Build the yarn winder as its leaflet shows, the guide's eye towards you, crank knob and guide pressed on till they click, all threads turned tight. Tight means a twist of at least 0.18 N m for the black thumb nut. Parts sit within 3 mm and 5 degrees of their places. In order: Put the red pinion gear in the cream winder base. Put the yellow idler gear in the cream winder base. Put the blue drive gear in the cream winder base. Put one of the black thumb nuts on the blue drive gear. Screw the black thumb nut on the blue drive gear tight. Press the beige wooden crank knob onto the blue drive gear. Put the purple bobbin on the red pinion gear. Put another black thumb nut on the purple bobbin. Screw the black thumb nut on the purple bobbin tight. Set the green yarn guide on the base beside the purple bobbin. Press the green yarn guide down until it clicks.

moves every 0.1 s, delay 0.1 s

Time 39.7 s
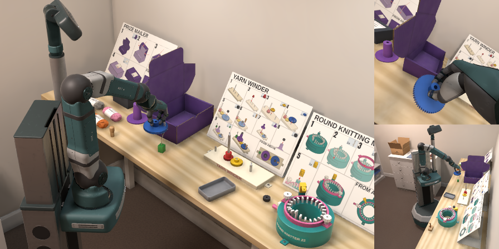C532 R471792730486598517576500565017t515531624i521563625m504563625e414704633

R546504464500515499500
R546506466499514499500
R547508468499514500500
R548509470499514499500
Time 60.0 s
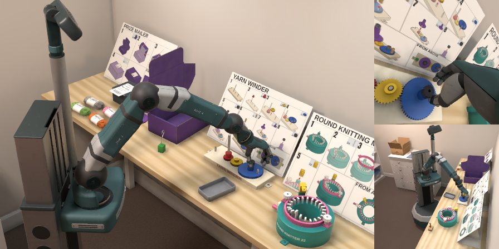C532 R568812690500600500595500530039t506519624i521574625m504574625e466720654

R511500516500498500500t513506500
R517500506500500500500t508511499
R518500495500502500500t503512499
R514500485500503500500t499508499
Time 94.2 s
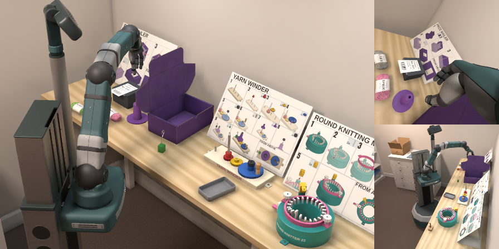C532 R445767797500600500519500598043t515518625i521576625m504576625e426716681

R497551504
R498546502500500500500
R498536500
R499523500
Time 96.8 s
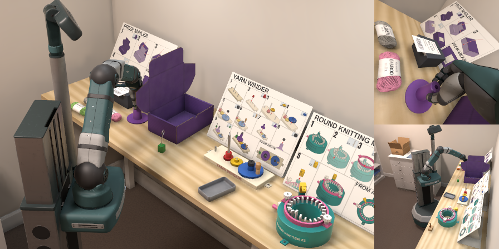C532 R443810799500600500518500598030t515524625i521569626m504568625e427722690

Rt500503499i500498499m500499499
Rt501510498i500494499m500498499
Rt501517496i500490497m501497498
R500498500i500491498
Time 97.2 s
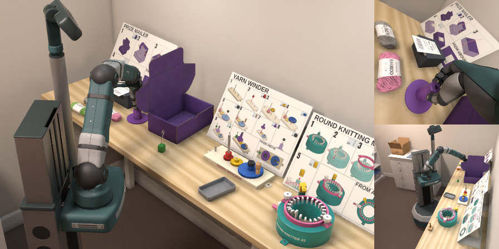C532 R443810799500600500518500598028t515524624i521568625m504567625e427722690

R500486500m500496499
R500470499i499490498
R500456498m500495499
R499448498t502515496i499489497m500494498
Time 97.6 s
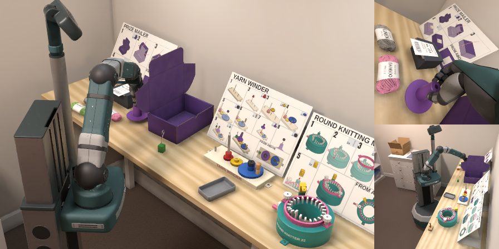C532 R443804799500600500518500598026t515526624i522568626m504567625e427720688

R499445496t502517496i499488497
R499445494t502519495i499487496
R498445492m501494498
R497446490
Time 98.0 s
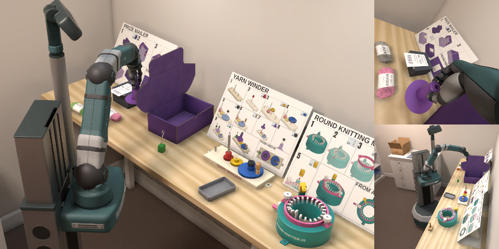C532 R443780797501600500518500598026t515526624i521568626m503566625e426716681

R497447486
R497448481
R497452475
R497456468500501500500
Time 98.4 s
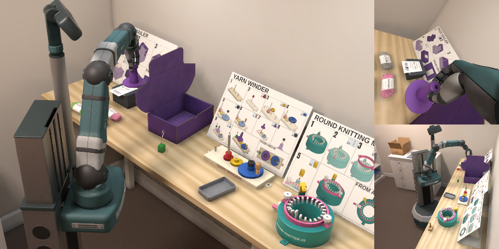C532 R442757791501600500518500598026t515526624i521568625m504566625e424712675

R498466460500502500500
R501476453500502500500
R508488449499504500500
R516498449499506500500
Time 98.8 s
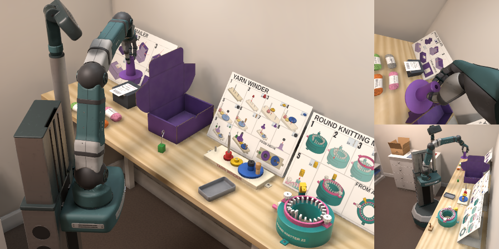C532 R441742774500600501520499598026t515526624i521568625m504566625e422706659

R527504453499508500500
R536506459499510500500
R544508466499512500500
R550508472499513500500
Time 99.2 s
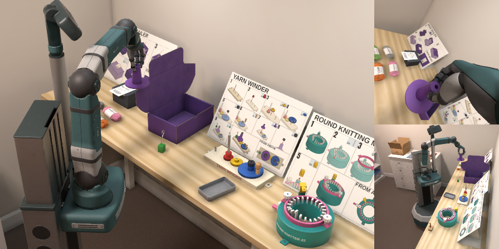C532 R451742754500600501531499595026t515526624i521568625m504566625e419704641

R554508476500514500500
R555508478500514500500
R556508480499513499500
R557508481499512499500
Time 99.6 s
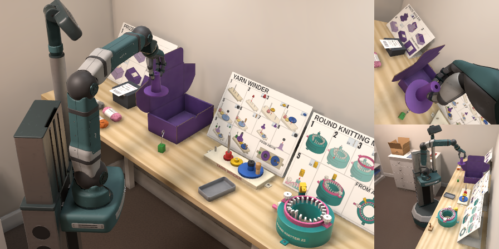C532 R469745744500600501548499588026t515526624i521568625m504566625e418704639

R557509480500512499500
R557510479500513499500
R556511478500512499500
R555511477500512499500
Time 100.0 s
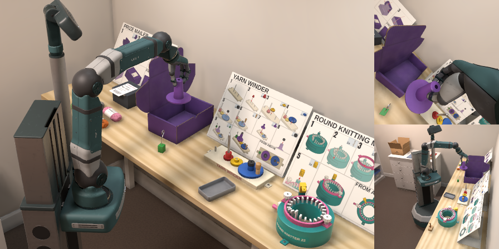C532 R492749737500600500563500578026t515526624i521568625m504566625e422704644

R554512475500511499500
R553513474499511499500
R553515473500511499500
R551517473500510499500
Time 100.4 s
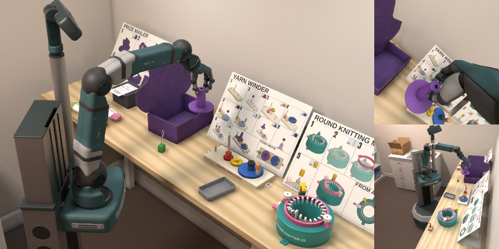C532 R517754726500600500577500564026t515526624i521568625m504566625e429705648

R548520473500509499500
R545524474500509500500
R534524479500507500500
R522522485500504499500
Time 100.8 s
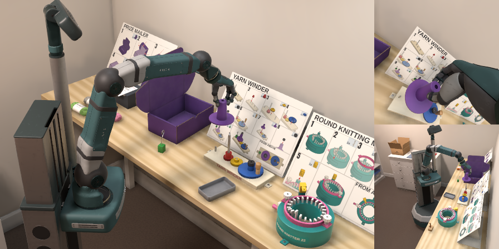C532 R537762716500600500585500552026t515526624i521568625m504566625e439707651

R511516491
R505510496
R502505498
hold
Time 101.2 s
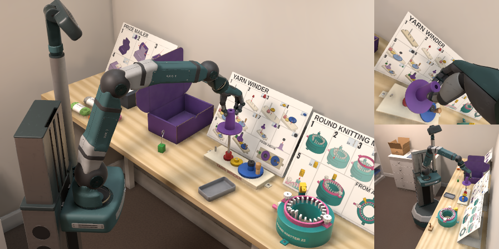C532 R543770712500600500587500549026t515526624i521568625m504566625e442708652

R501500499500500500500
hold
R500499500
hold
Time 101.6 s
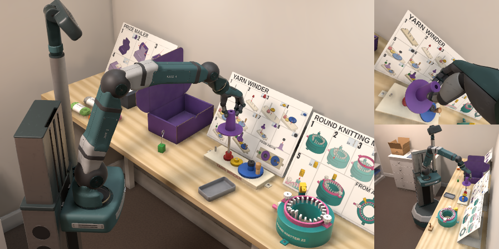C532 R543770712500600500587500549026t515526624i521568625m504566625e442709652

hold
R500500500
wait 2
R500501500
R499503500
R499504500
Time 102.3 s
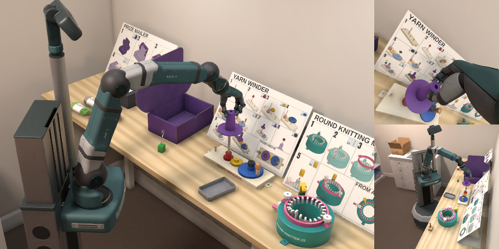C532 R543770712500600500587500549026t515526624i521568625m504566625e442709652

R499504500
R499505500
R500505500
R500505500
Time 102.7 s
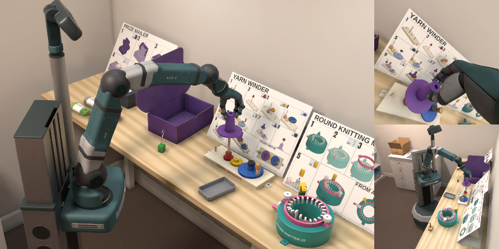C532 R543773712500600500587500549026t515526624i521568625m504566625e442709652

R500504500
R500504500
R500504500
R500504499
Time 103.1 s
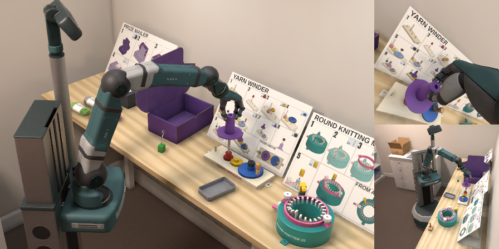C532 R543774712500600500587500549026t515526624i521568625m504566625e443709652

R499505499
R500505500
R500504500
R500503500
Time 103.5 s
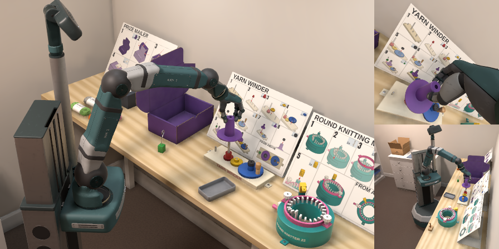C532 R543777712500600500587500549026t515526624i521568625m504566625e443709652

R500503500
R500503500
hold
R499500499
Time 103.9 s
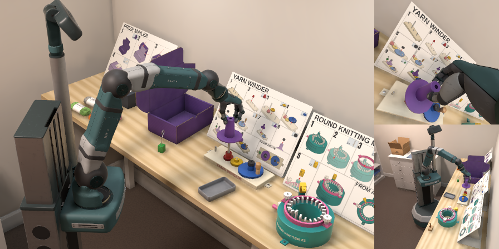C532 R543778712500600500587500549026t515526624i521568625m504566625e443709653

hold
R500500500
R500506500
R500517500
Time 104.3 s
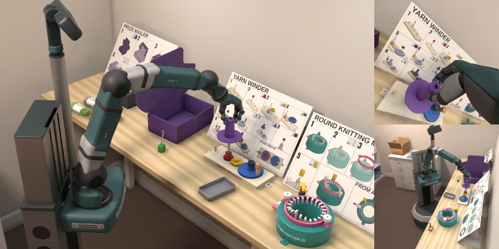C532 R543778712500600500587500549026t515526624i521568625m504566625e443709652

R500527500
R500533500
R500532500
R500525500
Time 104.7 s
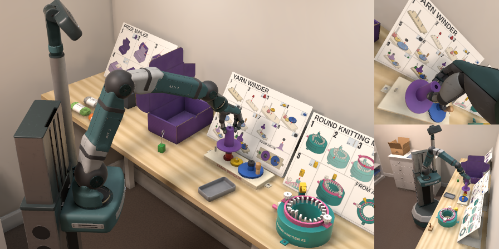C532 R543791712500600500587500549026t515526624i521568625m504566625e445710654

R500515499
R500509500
hold
R500501500
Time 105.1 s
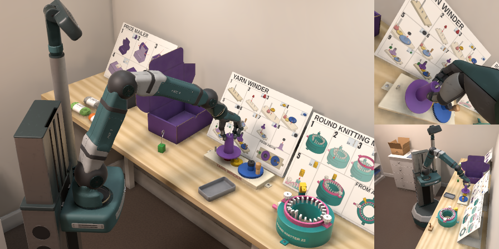C532 R543797712500600500587500549026t515526624i521568625m504566625e448711655

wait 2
Rt501509498i500493499m500497499
Rt500501500i500499500m500499500
Rt500498500i500502500m500502500
Rt500496500i500504500m500504500
Rt500492500i500508500m500510500
Ri500508500
